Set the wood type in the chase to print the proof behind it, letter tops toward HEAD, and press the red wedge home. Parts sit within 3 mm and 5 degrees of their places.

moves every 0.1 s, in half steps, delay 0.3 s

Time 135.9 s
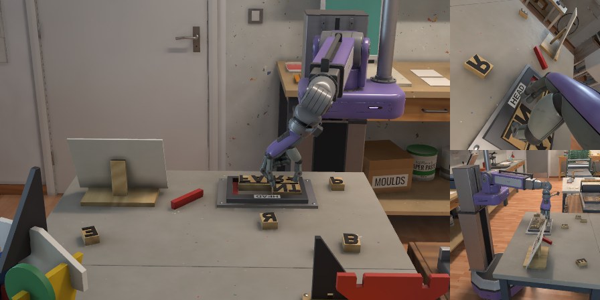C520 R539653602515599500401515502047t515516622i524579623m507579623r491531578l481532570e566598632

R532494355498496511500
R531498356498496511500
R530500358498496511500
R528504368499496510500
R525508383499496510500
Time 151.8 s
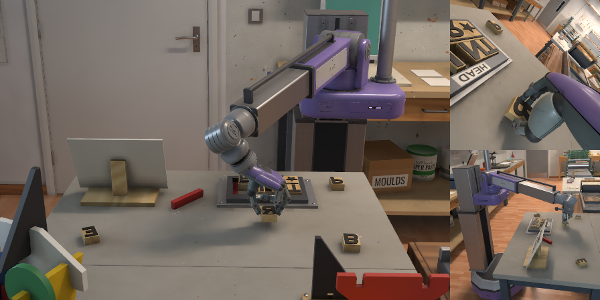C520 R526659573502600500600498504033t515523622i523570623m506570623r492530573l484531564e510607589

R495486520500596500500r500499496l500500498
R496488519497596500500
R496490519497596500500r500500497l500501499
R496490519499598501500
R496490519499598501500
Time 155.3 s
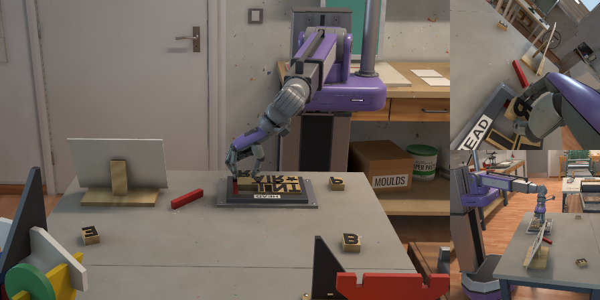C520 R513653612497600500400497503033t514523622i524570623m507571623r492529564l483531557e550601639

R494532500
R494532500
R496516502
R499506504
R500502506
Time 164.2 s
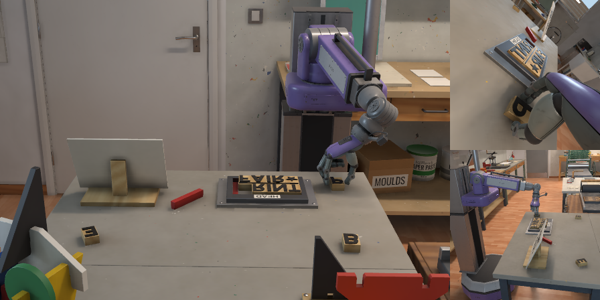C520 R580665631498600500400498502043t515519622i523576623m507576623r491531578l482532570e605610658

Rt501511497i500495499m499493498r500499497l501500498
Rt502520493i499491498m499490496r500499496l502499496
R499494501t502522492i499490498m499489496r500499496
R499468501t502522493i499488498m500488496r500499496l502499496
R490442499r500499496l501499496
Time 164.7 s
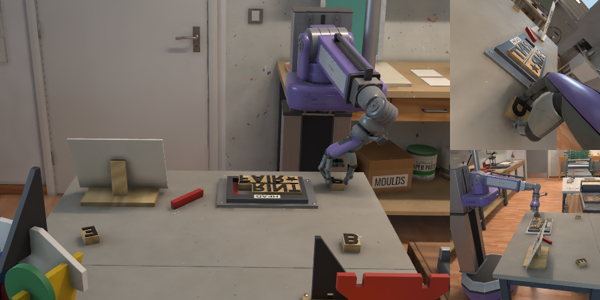C520 R580665631498600500400498502032t515524622i524571623m506571623r492531577l482532569e605610658

R447438489r500499496l501499496
R400452478r500499496l501500496
R367470469r500499496l501500497
R359478466r500499496
R353486464r500499496l500500498
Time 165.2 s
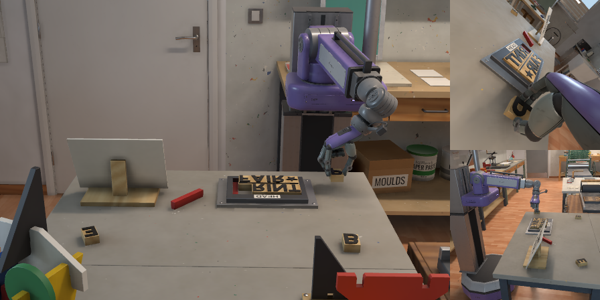C520 R574656629498600500400498502031t515525622i524570623m507570623r492529571l483530562e598602656

R352490465499502501500
R352496465
R355502465r500500497l500501499
R363506467
R379510471
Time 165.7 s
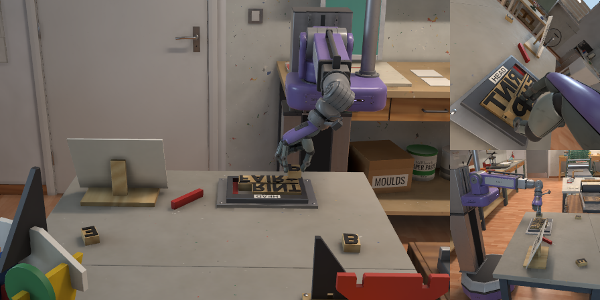C520 R541652621499600500400499503031t515525622i524570623m507570623r492528567l483530558e570599647

R407514479
R436518486r500501498
R467512494
hold
R497500500
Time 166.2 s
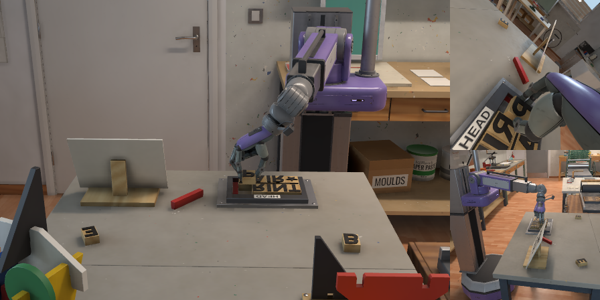C520 R512654613499600500400499503031t515525622i524570623m507570623r492528565l483531557e548602640

hold
hold
R500506500499502501500
R501514499
R503516500
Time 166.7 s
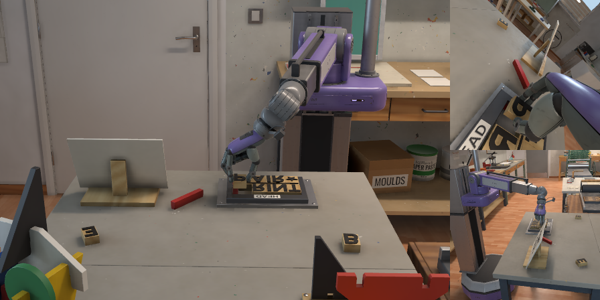C520 R509656613498600500400498503031t515525622i524570623m507570623r492529564l483531557e547603639

R501512501
R500508506
hold
R499504504
R499506501
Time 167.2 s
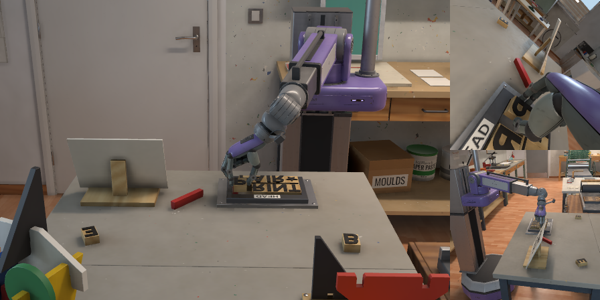C520 R510658612497600500400497504031t515525622i524570623m507570623r492529564l483531557e547605639

R499508501
R499508501
R497508500
R497508500
hold
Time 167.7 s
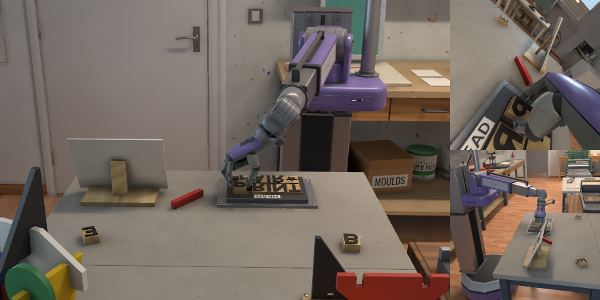C520 R510660613497600500400497504031t515525622i524570623m507570623r492529564l483531557e547607639

R500502503
hold
hold
hold
hold
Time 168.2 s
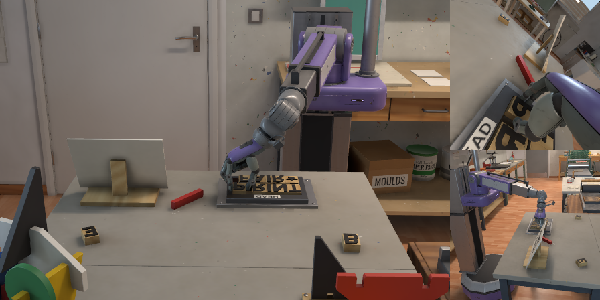C520 R509662613497600500400497504031t515525622i524570623m507570623r492529564l483531557e547608639

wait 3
Rt502511497i499494499m499494499
Rt500501500i500501500m499500500r500499500
Rt500499500m500501500r500500499
Rr500500499
Rt500500499i500501500m501501500r500501500
Rt500499500m500501500
Rt500498500i500502500m500503500
Rm500503500r500500499
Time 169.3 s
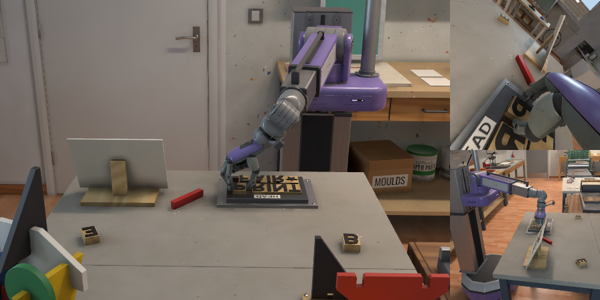C520 R509662613497600500400497504035t515522622i524572623m507572623r492528564l483531557e547608639

R499498501500500492500t500499500m500503500
R496494502499500477500m500501500
R493492502499498466500
R493492499499498466500
R500494500499500475500
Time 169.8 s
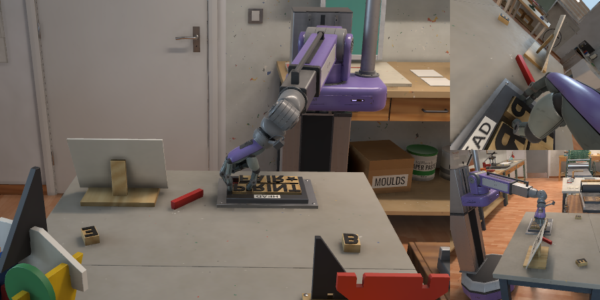C520 R509662613499600500400499504038t515521622i524574623m507574623r493529565l483531557e546608639

R510496501
R518498501m500499500
R524500501
R520500499
R513498501
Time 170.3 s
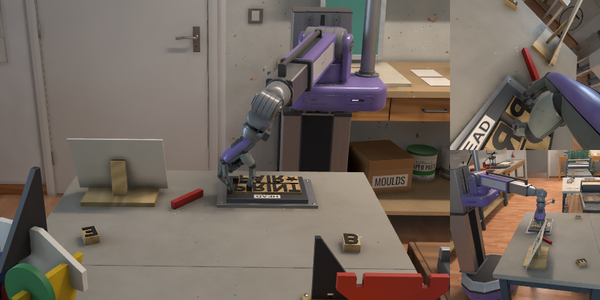C520 R510660613520598499402520504039t515521622i524574623m507575623r493529565l483531557e537603639

R507498501r500500501
hold
hold
hold
R496494502
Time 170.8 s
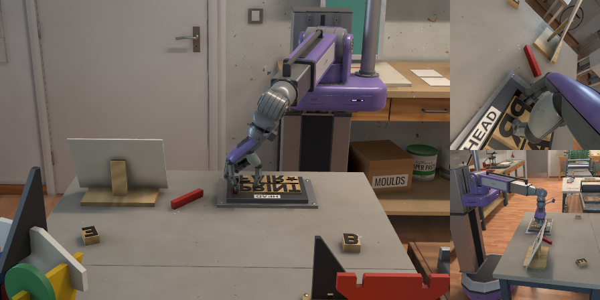C520 R514661613520598499402520504039t515521622i524575623m507575623r493529565l483531557e541603639

R493488502r500500499
R483472501499506501500
R470458497499514504500r499500503l500500502
R439456492502530510500r499501507l499500509
R408464487505546515500m500501500r499501505l500500506
R383476484506560520500r500501503l500501509
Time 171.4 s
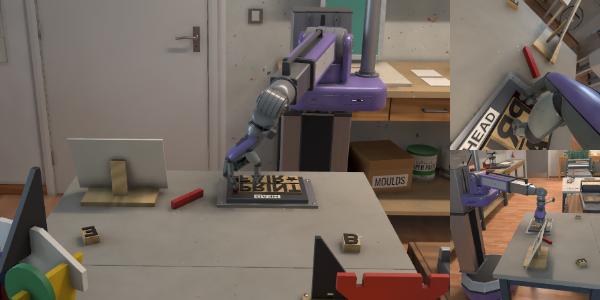C520 R512657612520598498402520506038t515521622i524574623m507574623r493529565l483531557e538599638

R378488481506562520500r500501503
R386498481508558518500r500501503l500501506
R403506483510550515500r499501503l500501502
R428514490509538511500r499501503l500501502
R450518494506526508500l500501502
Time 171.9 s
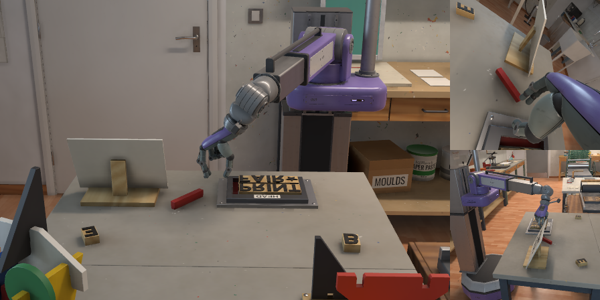C520 R488651608506600497411507546039t515521622i524574623m507575623r492530574l482531567e520598621

R476512499
R492504500500504503500
hold
hold
R501498501500500500500
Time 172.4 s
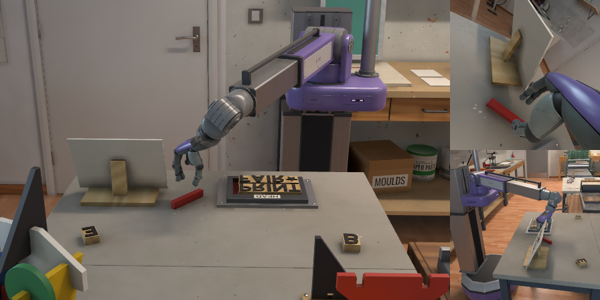C520 R474654606499600502425498566039t515521622i524574623m507575623r491532578l481532570e510602612

R500506500t500503500i500496500m500497500
R501524499t500504500i500495500m500496500
R501538499t500504500m500496500
R500546500t500501500i500499500m500499500
R499540501t500505499i499496499m499498499r500499499l501500500
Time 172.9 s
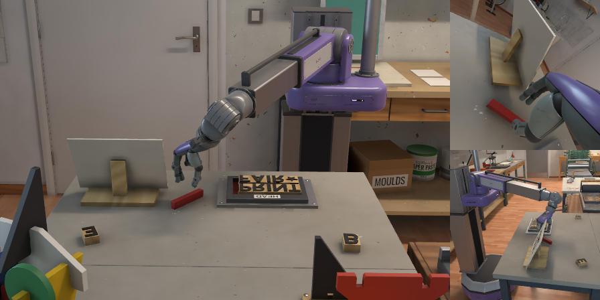C520 R474655606498600501425498566036t515522622i524572623m507573623r491532578l481532570e510603612

R500528503t500500501i500499500m500499500r500499500l501500501
R501516501t500501500i500499500
R501506501t501508498i500496499m500496499r500500497l501500499
Rt500501500i500501500m500500501r500500499l500501500
Rt500503500i500499500m500499500
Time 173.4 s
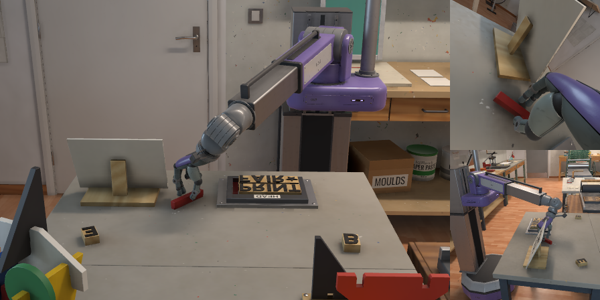C520 R474665606498600502425498566028t515526622i524568623m506570622r491531578l482532570e510611611

Rt499496501i500503501m500501501
Rl501500501
hold
Rt500503500i500496500m500497500
Rt500505500i500493499m500495500
Ri500493499m500495500
Rt500504500i500494499m500495500
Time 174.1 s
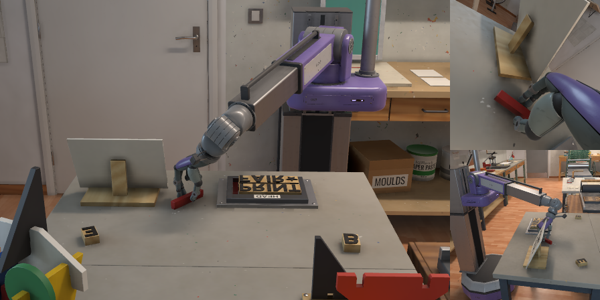C520 R474665606498600501425498566027t515527622i524569623m506569623r491531578l482532570e510612611

Rt500504500i500497500m500495500
Rm500495500
Rt500503499i499501500m500498499
Rt501511496i499496499m499495497r500499497l501500498
Rt502519492i498492498m499491495r500499496l502499496
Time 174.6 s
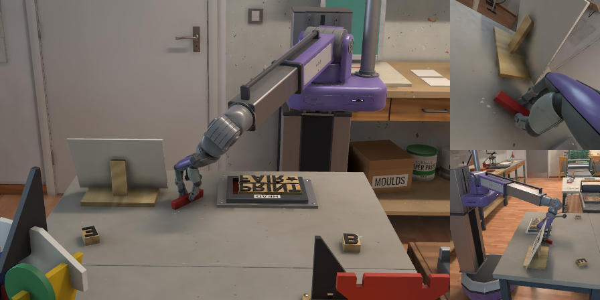C520 R474665606498600501425498566014t515532622i524561623m506561623r491531578l482532570e510612611

Rt502520491i498490497m499490495r500499496
R500482503t502520492i498489497m500489496r500499496l502499496
R500452503r500499496l501499496
R522434521500492500500r500499496l501499496
R555440549500476500500i499489497m499489495r500499496l501500496
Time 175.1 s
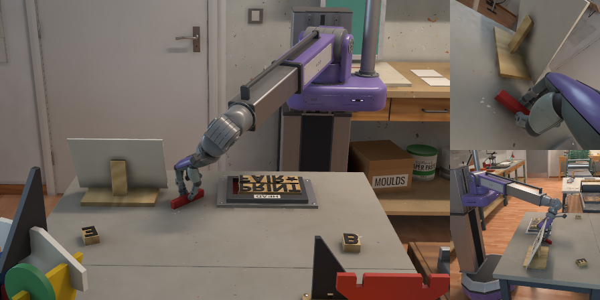C520 R474664606498600501425498566011t515535621i523561622m506560622r491530575l483531566e510611611

R586456575500460500500r500499496l501500497
R603470583500450500500r500499496l501500497
R607482567500442500500r500499496l500500498
R602492541500436500500r500500496
R585504511500438500500
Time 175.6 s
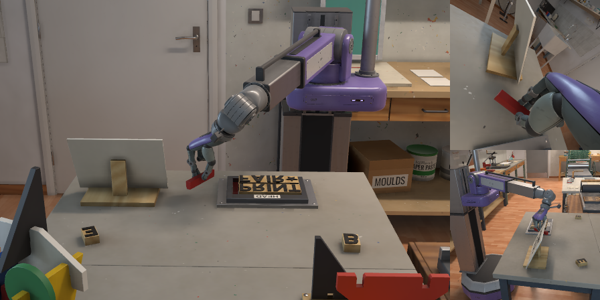C520 R485653615498600501414498551011t515534621i523560622m506560623r492529570l484530560e520602623

R563514494500450500500r500500497l500501499
R538518489500468500500
R517510494
Rt501520492r500501498l501500500
hold
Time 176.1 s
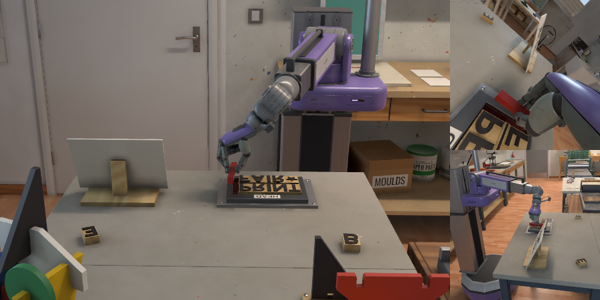C520 R506654621497600500400497505011t515534621i523560622m506560623r492528565l483531557e545602646

R499498501499500499500
hold
hold
R500510500501500501500
R501520499503500503500
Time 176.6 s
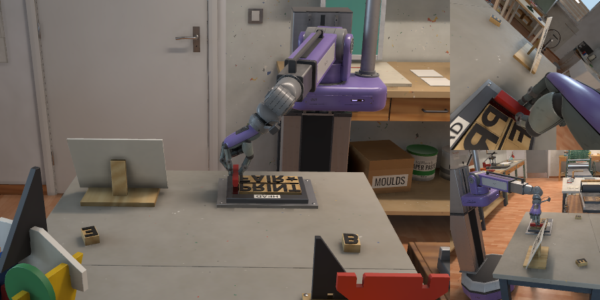C520 R507654621498600500400498503011t515534621i523560622m506560623r492529565l483531556e545602647

R501524499
R500520500
R499514501
R499508501
hold
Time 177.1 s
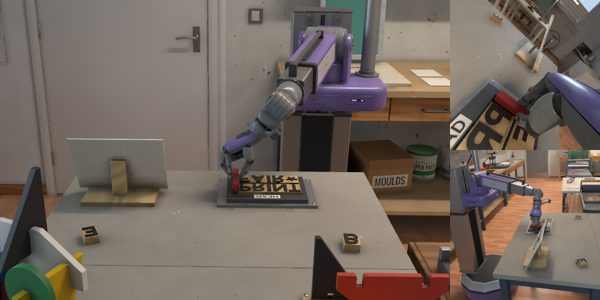C520 R507658620496600501400496503011t515534621i523560622m506560623r492529565l483531556e546605646

R500502503
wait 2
Rt500510497i499495499m500494498
Rt499500500i500499500m500499500r500500501
Rt500499500i500501500m500501500r500500501
Rt500499500r500500499
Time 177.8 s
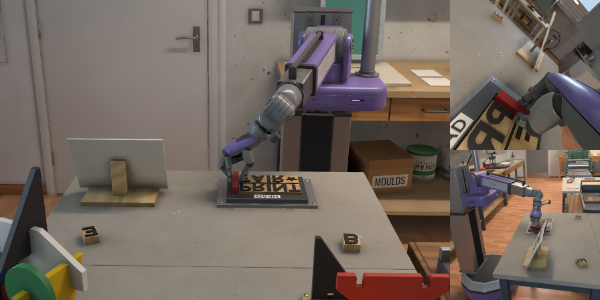C520 R507659620496600501400496503011t515534621i523560622m506560623r492529565l483531556e546606646

Rt500499500i500501500m500500499r500500499
Rt500498500m500501499
Rt500495500i500503500m500503499
Rt499494501
Rt499494501
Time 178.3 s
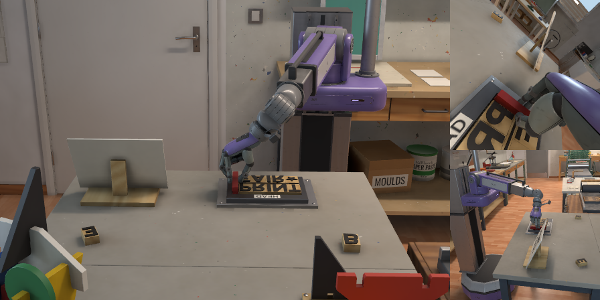C520 R507660620496600501400496503014t515534621i523562623m507562623r492529565l483531556e545606646

Rt499494501
hold
Rt499495501
hold
hold
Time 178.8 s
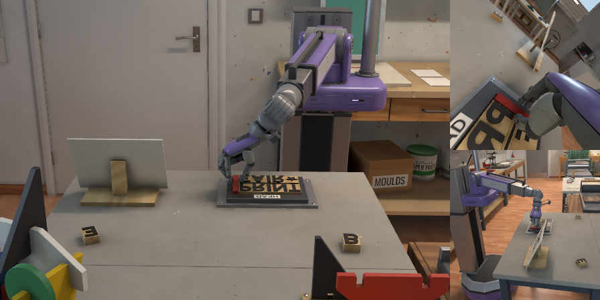C520 R507660620496600501400496503020t515530621i523565623m507565622r492529565l483531556e545607646

R504494501500500494500t499495502
R510490501500500486500
R516490501498500473500t500498501r499500500l500500501
R518494501498500468500t501503500r500500504l500499505
R513500501498500473500r499502509l499500508
R504506501m500500501l500500506
R500510500t500502500r500502506l499502508
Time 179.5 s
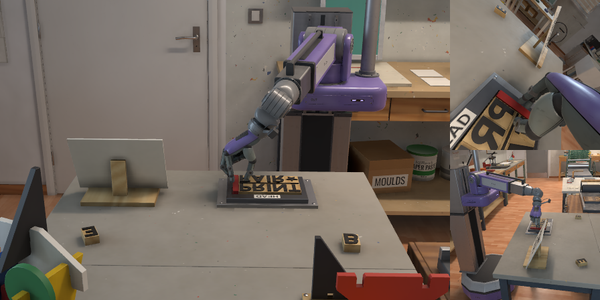C520 R510658620511599500401511503024t514526622i523565623m507565622r492529567l483531558e542602646

R501514501r500501503
R501520501m500502501r500501503l500501505
R501524501i501502500l500501502
R503526500r500500501l500500502
R504530501i501504500m500504502
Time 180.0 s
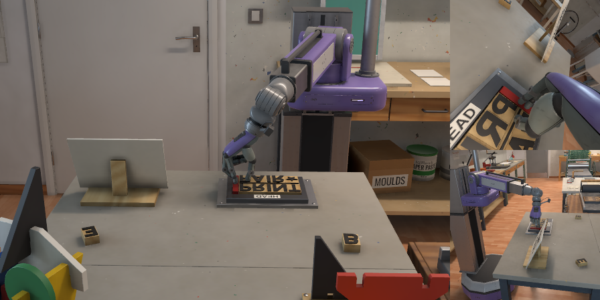C520 R511659620516599499401516503019t515530622i523564623m507564622r492531576l482532568e540602646

Ri501505500m500505502
Rm499507502
Ri501506501
Ri501507501m499509503
Rm500509503
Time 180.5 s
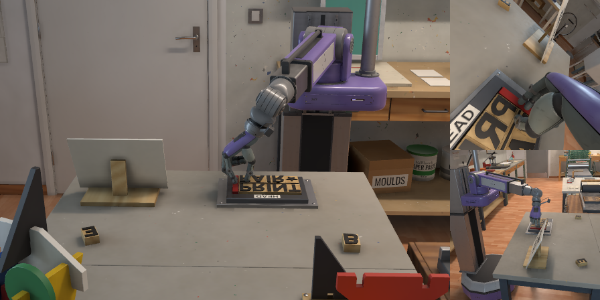C520 R510660620514599499401514503018t515530622i523563622m506562621r492531578l482532570e540603646

R504522501t500496500i501512501m500514503
R504508501t500492500i502516501m500519503
R504496501t500490500i501521501m500524503
R500484500t500491500i501522501m500526502
R497468500500500503500i500515500m500522501
R500448500500500514500i500498500m500502499
R506440503501500523500i499491500m500490499
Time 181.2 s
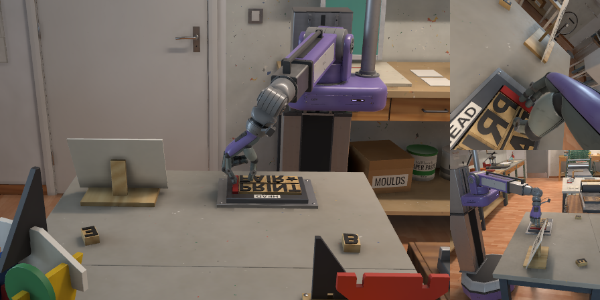C520 R511659621516599500401516503041t515521622i524579623m506576623r492531578l482532570e541602646

R506442503501500525500m500488500
R504454501501500520500l500501501
R501470501499500513500i500498500
R500484500499500507500
hold
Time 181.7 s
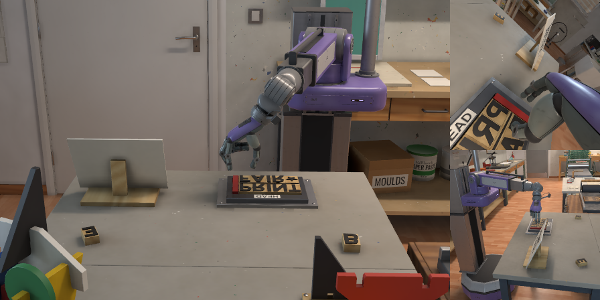C520 R511648621504600500400504503048t515517622i524579623m506581623r492531578l482532570e546595647

R499498501
hold
hold
Rl501500500
hold
